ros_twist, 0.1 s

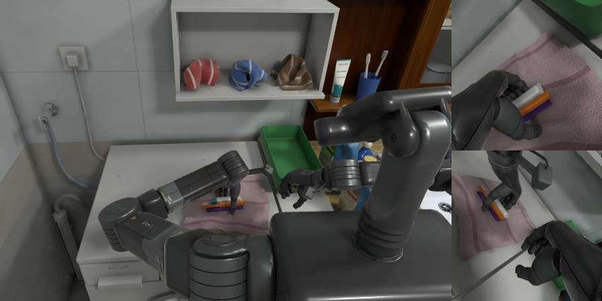R 422 -9 93, 13 8 -99, 82 55 15, 29, tips 15 25 125, 21 69 125, 4 69 125, -12 70 122, -28 71 109. L 484 162 25, -12 -1 -99, -99 -6 12, 64, tips 15 -7 125, 21 -87 126, 4 -86 126, -12 -87 122, -27 -87 109. Base. Camera -301 249 786, 81 -7 -58, -6 -100 3

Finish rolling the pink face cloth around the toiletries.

right_twist: {linear: {x: 0.000, y: 0.000, z: 0.000}, angular: {x: 0.00, y: 0.00, z: 0.00}}
right_gripper: {position: 0.029}
right_thumb: {thumb_x: 0.000, thumb_y: 0.000, thumb_z: 0.000}
right_index: {index_x: 0.000, index_y: 0.000, index_z: 0.000}
right_middle: {middle_x: 0.000, middle_y: 0.000, middle_z: 0.000}
right_ring: {ring_x: 0.000, ring_y: 0.000, ring_z: 0.000}
right_little: {little_x: 0.000, little_y: 0.000, little_z: 0.000}
left_twist: {linear: {x: -0.019, y: 0.000, z: -0.007}, angular: {x: 0.00, y: 0.00, z: -0.04}}
left_gripper: {position: 0.064}
left_thumb: {thumb_x: 0.000, thumb_y: 0.000, thumb_z: 0.000}
left_index: {index_x: 0.000, index_y: 0.000, index_z: 0.000}
left_middle: {middle_x: 0.000, middle_y: 0.000, middle_z: 0.000}
left_ring: {ring_x: 0.000, ring_y: 0.000, ring_z: 0.000}
left_little: {little_x: 0.000, little_y: 0.000, little_z: 0.000}
cmd_vel: {linear: {x: 0.000, y: 0.000}, angular: {z: 0.00}}
